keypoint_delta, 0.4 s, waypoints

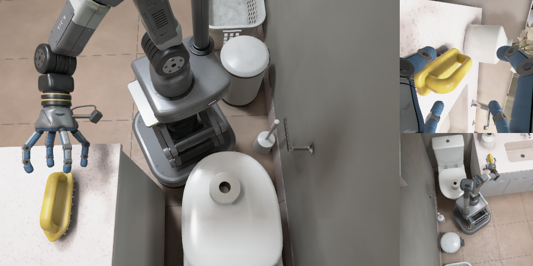R -331 593 145, 0 37 -93, -71 -66 -26, 96, tips 0 -55 123, 55 0 123, 0 54 123, -55 0 123. Camera 1096, -3 94 34, 100 3 0

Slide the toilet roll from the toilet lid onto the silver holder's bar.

R599492487535519543551544497t500500500i500500500m500500500
